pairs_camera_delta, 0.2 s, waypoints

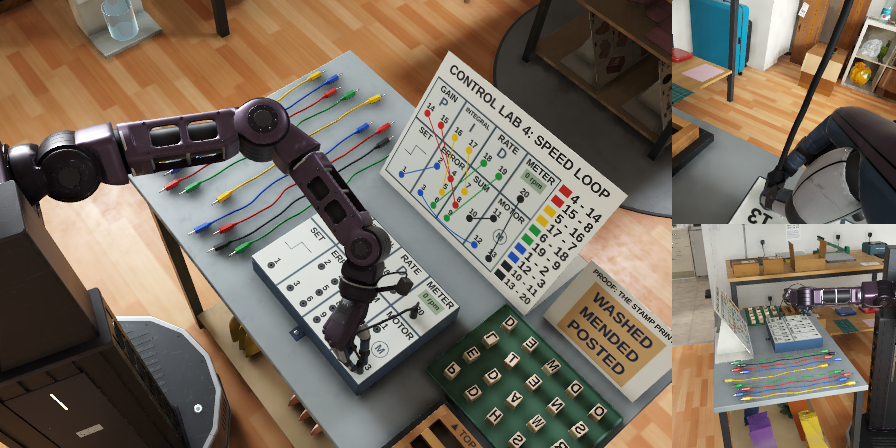R 39 233 1142, 28 80 53, -73 54 -42, 0, tips 15 32 104, 14 49 105, 5 38 53, -9 36 47, -19 35 43. Base. Camera 1170, 1 -53 -85

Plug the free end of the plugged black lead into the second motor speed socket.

position x=+3 y=+3 z=+12 rotation rx=-0.2 ry=+0.3 rz=-0.4 grip=+1 thumb thumb_x=+4 thumb_y=+36 thumb_z=-22 index index_x=+9 index_y=-39 index_z=-28 middle middle_x=+0 middle_y=+0 middle_z=+0 ring ring_x=+0 ring_y=+0 ring_z=+0 little little_x=+1 little_y=-1 little_z=+1 | base forward=+0 left=+0 turn_left=+0.1
